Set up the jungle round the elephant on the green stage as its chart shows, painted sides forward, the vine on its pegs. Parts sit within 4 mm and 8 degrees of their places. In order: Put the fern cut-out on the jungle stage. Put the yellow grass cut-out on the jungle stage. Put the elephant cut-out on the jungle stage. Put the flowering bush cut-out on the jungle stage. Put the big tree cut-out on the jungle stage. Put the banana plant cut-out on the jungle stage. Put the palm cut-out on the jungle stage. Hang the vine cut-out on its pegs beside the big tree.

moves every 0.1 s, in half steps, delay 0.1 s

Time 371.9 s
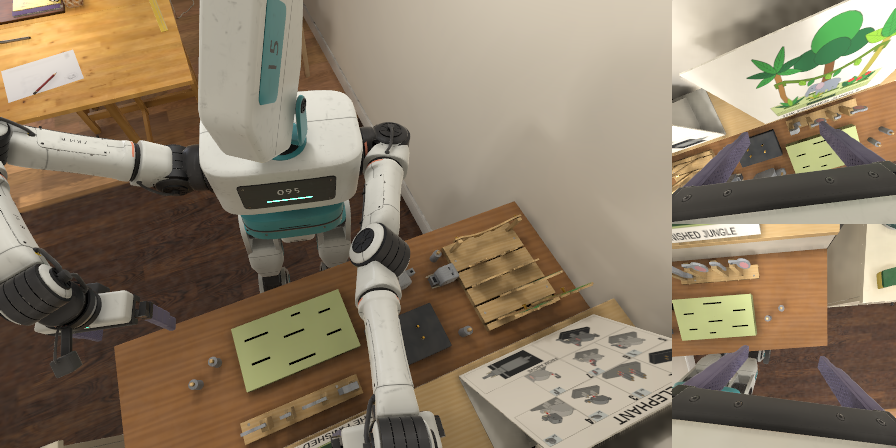C564 R406679279500600500401500486128e361609339 L526676235507600498402507481128e523640305

R461498558500514500500 L586438489482480468500
R452500572500518500500 L590434488479478468460
R447502578502522501500e451558571 L597428491479476468460
R450500578502522501500e458562569 L601430496482474468460
R453500575502520501500e472550573 L596434503482474468475
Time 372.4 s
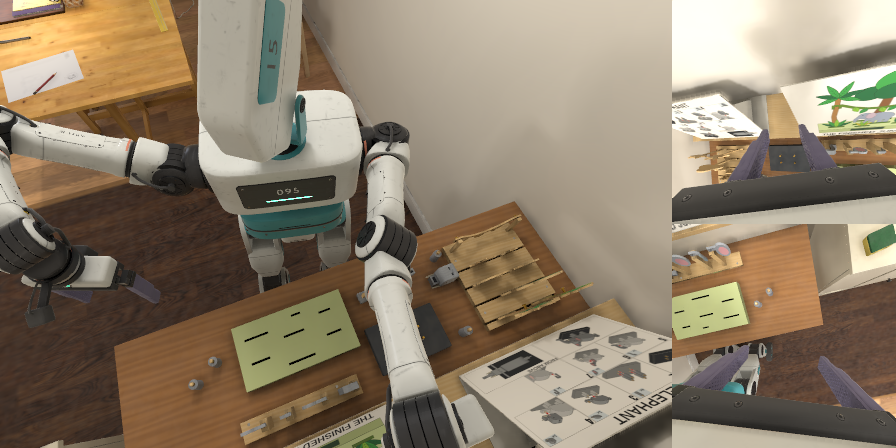C564 R394679297501600499400501502128e349621354 L551658233537592487414529458044e525635306

R451500574503518503500e487536580 L592440510484474466500
R451500574503518503500e500524590 L587446519488472464500
R451500576502520501500e512516602 L585448528493470461500
R448500581502522501500e525514613 L585450535495468455500
R446500583504520501500e534514607 L580454541499468450500
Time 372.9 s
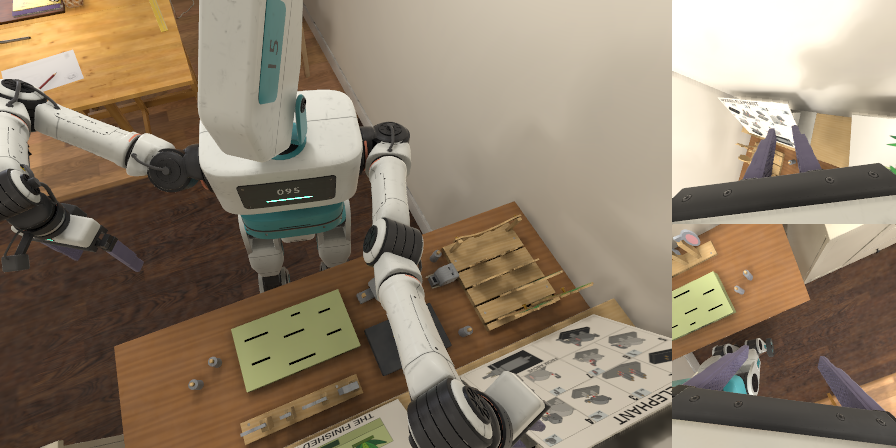C564 R379679319500600498402501522128e347633385 L579641239573569495447551432030e528637305

R451500574504518501500 L571458542503468448500
R462498560502516501500 L561464539507470447500
R475498541502510501500 L546470535510474446500
R485500521502506501500 L533474529511478445500
R494500508 L518478522510484443500
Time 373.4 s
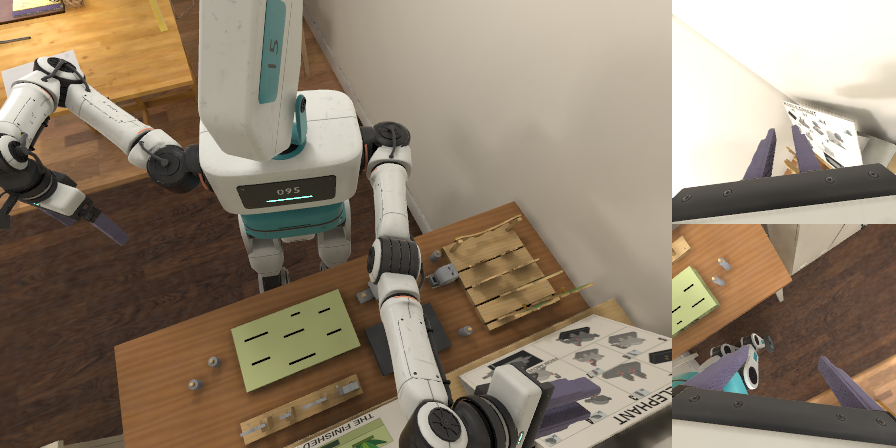C564 R371679332501600499406501533128e354637401 L593632249594530518492568427030e531647303

L502484514508490442500
R499500502502500501500 L487490507505494443500
L472494500502500443500
L457496496500508443500e524604522
L448498491498514442500
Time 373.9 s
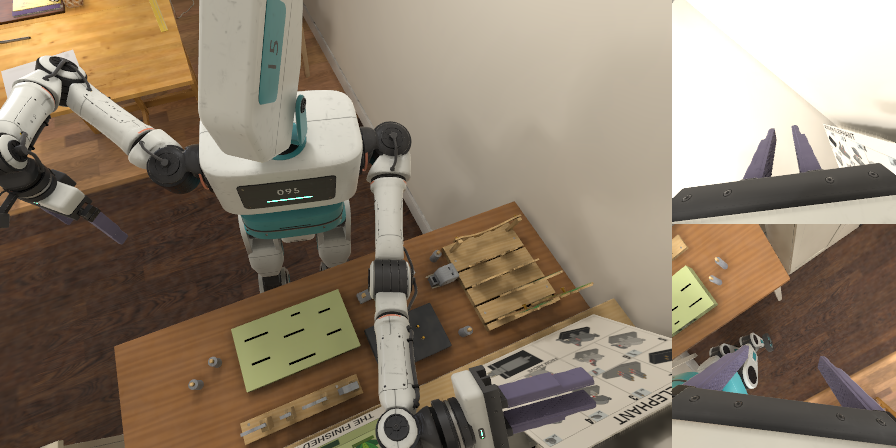C564 R370679333500600500406500534128e354637402 L590628251594476523533564431030e533673303

L439502487497518443500
L431502483497522443500
L427500482496526445500
L428498481497530446500
L431496480501532447500
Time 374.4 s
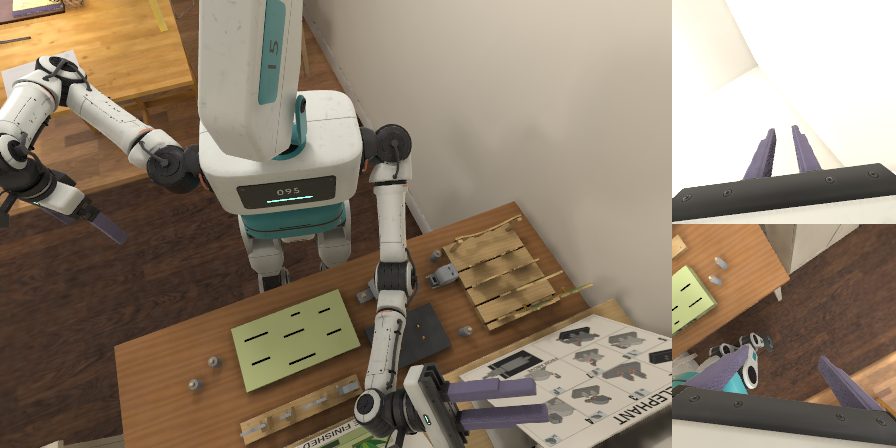C564 R370679333500600500406500534128e354637402 L569628246569427504544537419030e543699313

L434496480506532448500e565534534
L435496481507532449500e573522533
L440496482510532449500
L447498483516530449500
L453502488517530450500
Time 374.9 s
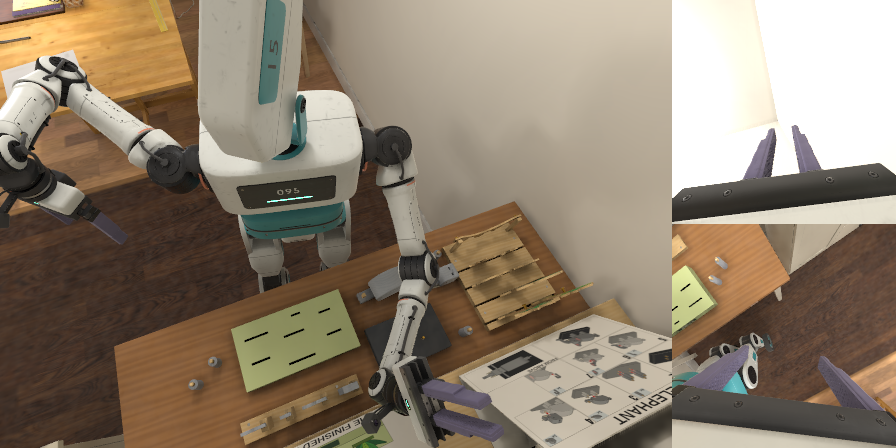C564 R370679333500600500406500534128e354637402 L553627242530406483533527410030e558705320

L459506493519528448500
L464512500518526445500
L474520507517524447500e602450549
L480528515517524447500
L486536524515524446500
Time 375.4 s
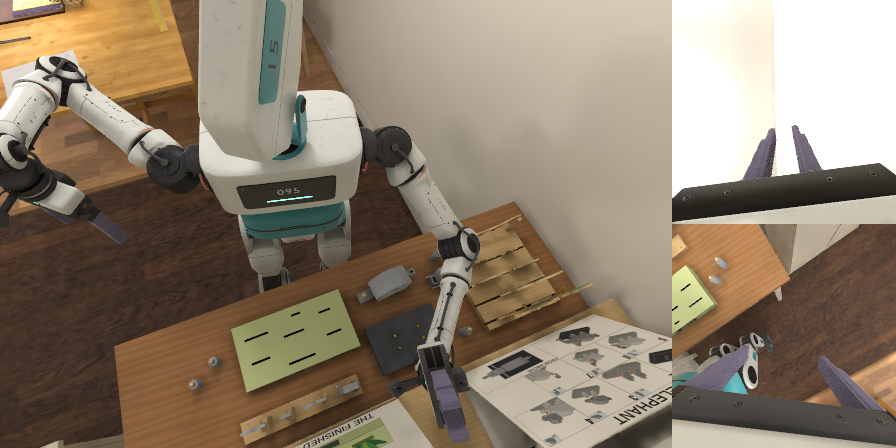C564 R370679333500600500406500534128e354637402 L543631241476409465524529407030e584699333

L492546532512522443500
L499554540512522443500
L508560548512522443500
L516566557511522442500
L524572563511522442500
